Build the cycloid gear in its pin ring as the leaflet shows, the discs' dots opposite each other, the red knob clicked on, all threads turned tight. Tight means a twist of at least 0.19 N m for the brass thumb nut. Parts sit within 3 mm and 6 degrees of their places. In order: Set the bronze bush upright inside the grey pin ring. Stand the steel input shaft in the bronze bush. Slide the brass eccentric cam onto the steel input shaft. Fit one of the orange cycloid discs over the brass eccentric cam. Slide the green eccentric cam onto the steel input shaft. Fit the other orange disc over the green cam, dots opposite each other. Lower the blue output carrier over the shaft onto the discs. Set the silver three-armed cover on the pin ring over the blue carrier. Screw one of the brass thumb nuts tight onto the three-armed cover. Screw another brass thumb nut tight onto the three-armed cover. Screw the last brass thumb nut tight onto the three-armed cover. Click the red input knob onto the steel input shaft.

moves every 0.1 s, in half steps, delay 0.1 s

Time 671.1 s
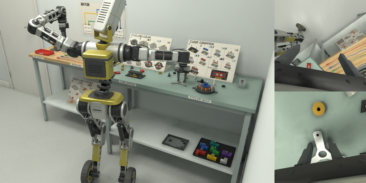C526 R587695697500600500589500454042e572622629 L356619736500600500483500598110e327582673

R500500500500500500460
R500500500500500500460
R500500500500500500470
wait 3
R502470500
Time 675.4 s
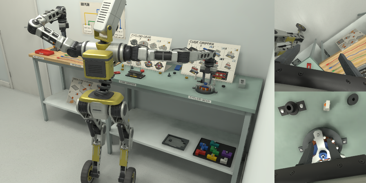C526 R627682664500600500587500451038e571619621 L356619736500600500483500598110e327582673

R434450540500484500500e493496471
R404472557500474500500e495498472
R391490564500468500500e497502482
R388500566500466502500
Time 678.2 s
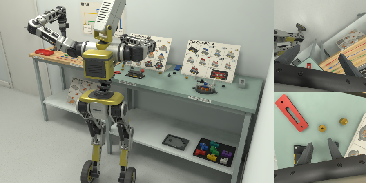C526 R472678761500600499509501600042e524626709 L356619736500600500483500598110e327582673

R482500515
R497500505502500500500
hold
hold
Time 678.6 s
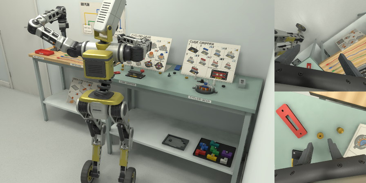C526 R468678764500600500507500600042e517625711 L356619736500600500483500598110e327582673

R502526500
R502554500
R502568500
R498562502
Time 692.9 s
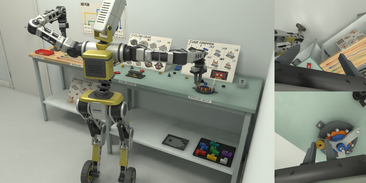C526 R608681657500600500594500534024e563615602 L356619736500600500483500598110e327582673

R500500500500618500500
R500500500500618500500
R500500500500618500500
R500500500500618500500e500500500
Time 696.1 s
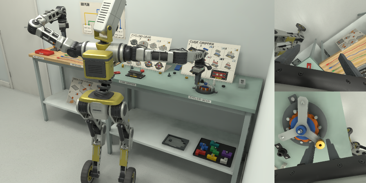C526 R608682657500600500448500415033e563614602 L356619736500600500483500598110e327582673

R500500500500384500500
R500502500500384500500
R500500500500382500500e500508498
R500500500502382500500
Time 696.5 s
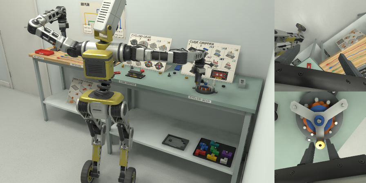C526 R608682657500600500530500405033e563615602 L356619736500600500483500598110e327582673

R500500500502382500500
R500500500500382500500
R500500500500384500500e500502500
R500500500500384500500
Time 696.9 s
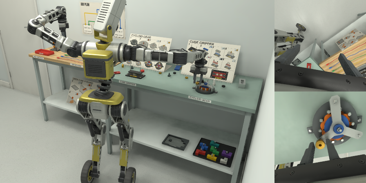C526 R608682657500600500592500461033e563615602 L356619736500600500483500598110e327582673

R500500500500382500500
R500500500500382500500e500506498
R500500500500382500500
R500500500500384500500
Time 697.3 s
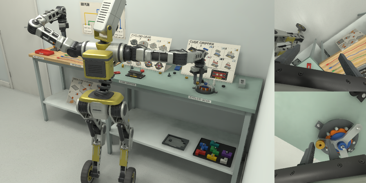C526 R608682657500600500589500545033e563616602 L356619736500600500483500598110e327582673

R500500500500384500500
R500500500500382500500e500500500
R500500500500382500500
R500500500500382500500e500506498
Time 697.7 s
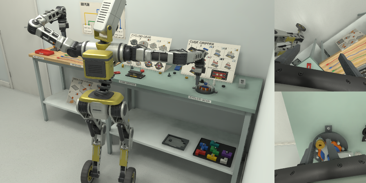C526 R608682657500600500524500597033e563616602 L356619736500600500483500598110e327582673

R500500500500384500500
R500500500500392500500
R500500500500430500500
R500500500500472500500
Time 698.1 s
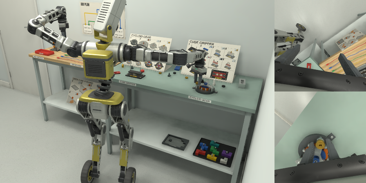C526 R608682657500600500448500585033e563616602 L356619736500600500483500598110e327582673

R500500500
hold
R500500500500502500467
hold
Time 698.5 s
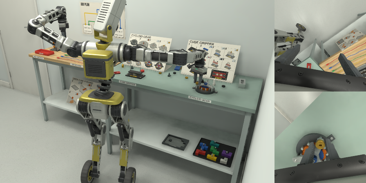C526 R608682657500600500443500582033e563616602 L356619736500600500483500598110e327582673

hold
hold
R500500500500508500500
R500500500500548500500
R500500500500590500500e500506498
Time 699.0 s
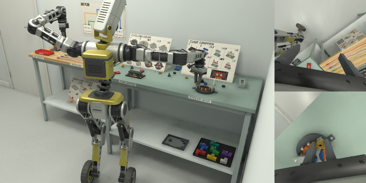C526 R608682657500600500445500584024e563616602 L356619736500600500483500598110e327582673

R500500500500612500500
R500500500500618500500
R500500500500618500500
R500500500500618500500e500500500
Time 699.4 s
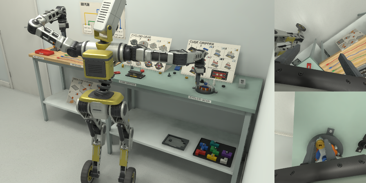C526 R608682657500600500517500599024e563616602 L356619736500600500483500598110e327582673

R500500500500618500500
R500500500500616500500
R500500500500616500500e500500500
R500500500500618500500
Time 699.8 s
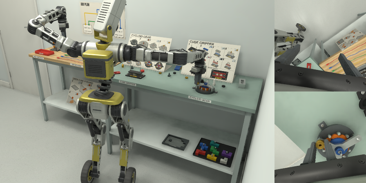C526 R608682657500600500585500552024e563615602 L356619736500600500483500598110e327582673

R500500500500618500500
R500500500500618500500e500504498
R500500500500618500500
R500500500500618500500
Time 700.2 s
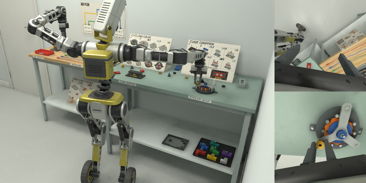C526 R608682657500600500595500469024e563616602 L356619736500600500483500598110e327582673

R500500500500618500500
R500500500500618500500e500500500
R500500500500616500500
R500500500500616500500
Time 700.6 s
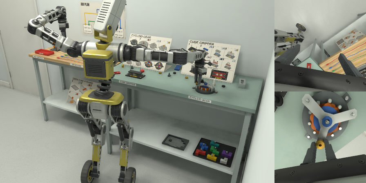C526 R608682657500600500538500408024e563615602 L356619736500600500483500598110e327582673

R500500500500618500500e500498500
R500500500500618500500
R500500500500618500500
R500500500500618500500e500504498
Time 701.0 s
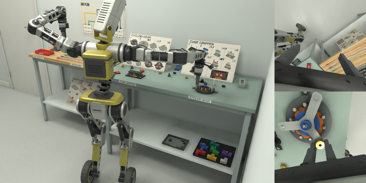C526 R608682657500600500455500411024e563615602 L356619736500600500483500598110e327582673

R500500500500618500500
R500500500500618500500
R500500500500618500500
R500500500500610500500
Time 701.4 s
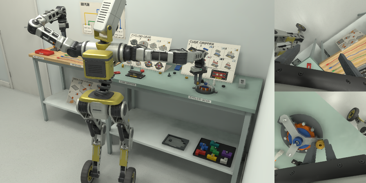C526 R608682657500600500403500476024e563615602 L356619736500600500483500598110e327582673

R500500500500570500500e500506498
hold
hold
hold
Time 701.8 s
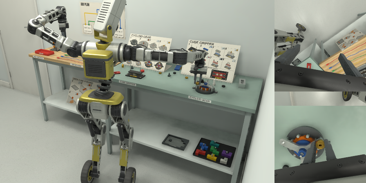C526 R608682657500600500404500528024e563615602 L356619736500600500483500598110e327582673

R500500500500500500510
hold
hold
hold
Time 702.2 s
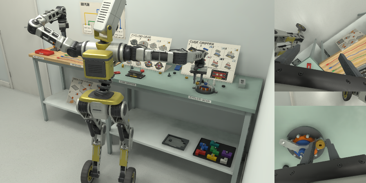C526 R608682657500600500404500528034e563615602 L356619736500600500483500598110e327582673

R500500500500474500500
R500500500500428500500
R500500500500396500500
R500500500500384500500
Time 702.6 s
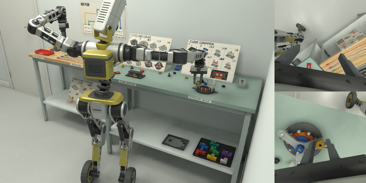C526 R608682657500600500400500495034e563615602 L356619736500600500483500598110e327582673

R500500502500382500500e500504500
R500500500500382500500
R500500500500382500500
R500498500500382500500e500506498
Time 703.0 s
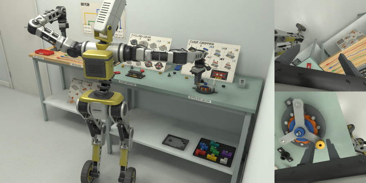C526 R608682657500600500439500421034e563615602 L356619736500600500483500598110e327582673

R500500500500382500500
R500500500500382500500
R500500500500382500500
R500500500500382500500
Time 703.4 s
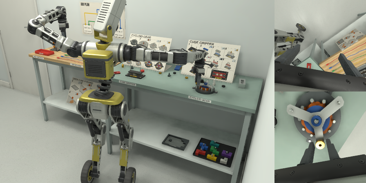C526 R608682657500600500521500402034e563615602 L356619736500600500483500598110e327582673

R500500500500384500500e500506498
R500500500500384500500
R500500500500382500500
R500500500500382500500
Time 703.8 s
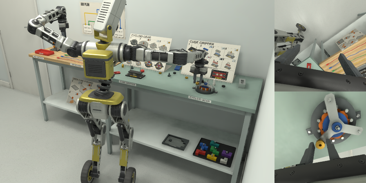C526 R608682657500600500587500451034e563616602 L356619736500600500483500598110e327582673

R500500500500382500500e500506498
R500500500500382500500
R500500500500382500500
R500498500500382500500
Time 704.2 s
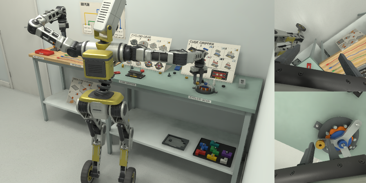C526 R608682657500600500594500535034e563616602 L356619736500600500483500598110e327582673

R500498500500384500500e500506498
R500500500500384500500
R500500500500382500500
R500500500500382500500
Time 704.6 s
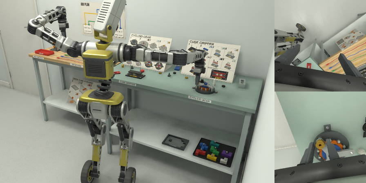C526 R608682657500600500534500594034e563616601 L356619736500600500483500598110e327582673

R500500500500382500500e500502500
R500500500498382500500
R500500500498408500500
R500500500500454500500
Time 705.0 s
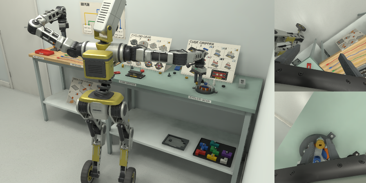C526 R608681657500600500452500588034e563616602 L356619736500600500483500598110e327582673

hold
hold
hold
R500500500500500500467
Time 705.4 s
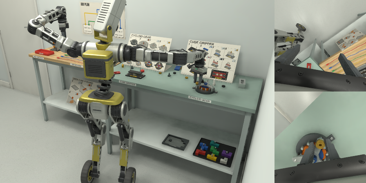C526 R608682657500600500443500582034e563616602 L356619736500600500483500598110e327582673

hold
hold
hold
R500500500500526500500
R500500500500572500500e500506498
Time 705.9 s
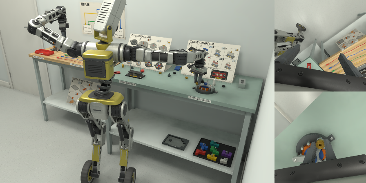C526 R608682657500600500443500582024e563616602 L356619736500600500483500598110e327582673

R500500500500606500500
R500500500500616500500
R500500500500618500500
R500500500500618500500e500500500
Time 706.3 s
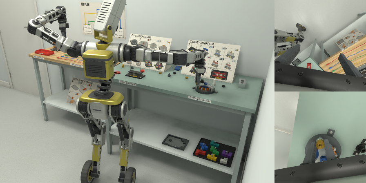C526 R608682657500600500505500600024e563616602 L356619736500600500483500598110e327582673

R500500500500618500500
R500500500500616500500
R500500500500618500500e500500500
R500500500500618500500
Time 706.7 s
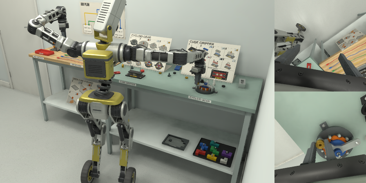C526 R608682657500600500579500561024e563615602 L356619736500600500483500598110e327582673

R500500500500618500500
R500500500500618500500e500504498
R500500500500618500500
R500500500500618500500
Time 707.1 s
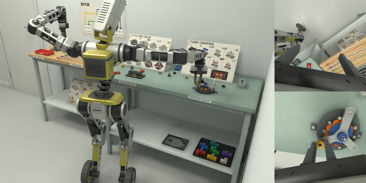C526 R608682657500600500598500480024e563616602 L356619736500600500483500598110e327582673

R500500500500618500500
R500500500500616500500e500500500
R500500500500616500500
R500500500500618498500
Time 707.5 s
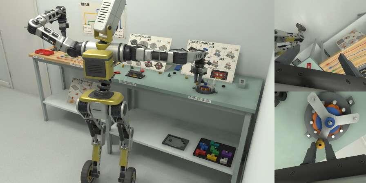C526 R608682657500600500549500413024e563615602 L356619736500600500483500598110e327582673

R500500500500618498500e500504498
R500500500500618500500
R500500500500618500500
R500500500500618500500
